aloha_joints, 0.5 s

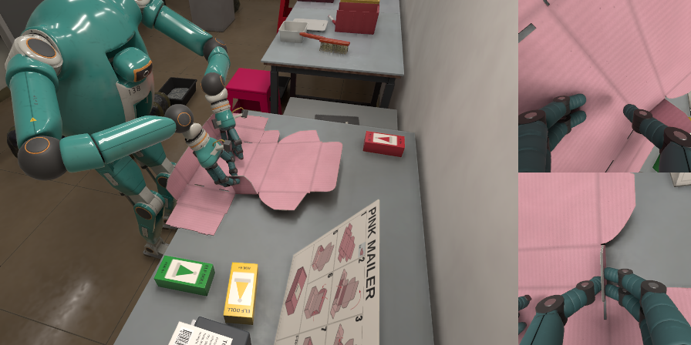R joints 60 64 -55 109 -130 67 -29, 554 -241 69, 52 6 -85, 2 -100 -5, 0, tips 0 -9 144, 12 6 146, -12 6 146. L joints 67 21 -58 91 -140 69 30, 513 -98 34, 40 -39 -83, 58 -59 56, 46, tips 0 32 146, 12 -31 147, -12 -31 146. Torso joints 468. Base. Camera 823 -827 726, -22 68 -70, 96 28 -3
[1.165, 0.372, -1.019, 1.597, -2.445, 1.198, 0.532, 0.36, 0.000, 0.032, 0.146, 0.012, -0.031, 0.147, -0.012, -0.031, 0.146, 1.051, 1.123, -0.952, 1.900, -2.271, 1.172, -0.511, 0.00, 0.000, -0.009, 0.144, 0.012, 0.006, 0.146, -0.012, 0.006, 0.146, 0.468, 0.000, 0.000, 0.000]

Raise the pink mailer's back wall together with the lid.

[1.145, 0.369, -1.036, 1.580, -2.463, 1.177, 0.531, 0.56, 0.000, 0.032, 0.146, 0.012, -0.050, 0.149, -0.012, -0.061, 0.147, 0.906, 1.202, -0.943, 2.091, -2.500, 1.092, -0.399, 0.00, 0.000, 0.013, 0.131, 0.012, -0.013, 0.137, -0.012, -0.012, 0.137, 0.467, 0.000, 0.000, 0.000]
